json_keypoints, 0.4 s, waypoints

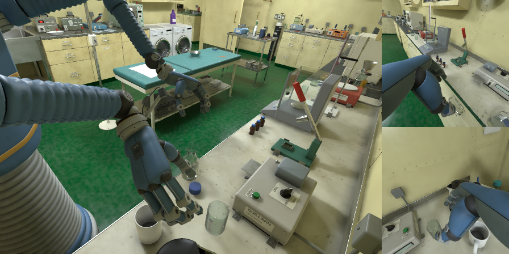R 851 -328 1074, 67 0 -74, 0 -100 0, 104, tips 26 10 198, 37 139 200, 7 140 199, -22 140 194. L 898 182 1045, 25 -59 -77, -92 -39 0, 104, tips 26 -9 198, 37 -139 200, 7 -140 200, -22 -141 194. Camera 801 -706 1541, 8 83 -56, 100 -5 6
{"right": {"points": [770.3, -328.7, 1162.9, 850.8, -266.5, 1074.0, 851.2, -390.5, 1074.0], "thumb": [26.2, 9.7, 198.0], "index": [36.8, 139.4, 199.9], "middle": [6.8, 139.8, 199.4], "ring": [-21.8, 140.0, 194.1]}, "left": {"points": [868.0, 252.9, 1136.8, 840.9, 157.8, 1044.8, 955.2, 206.5, 1044.6], "thumb": [26.1, -9.2, 198.1], "index": [37.0, -139.3, 199.7], "middle": [7.5, -139.5, 199.6], "ring": [-21.5, -140.5, 193.6]}}

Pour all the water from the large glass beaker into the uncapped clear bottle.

{"done": true}
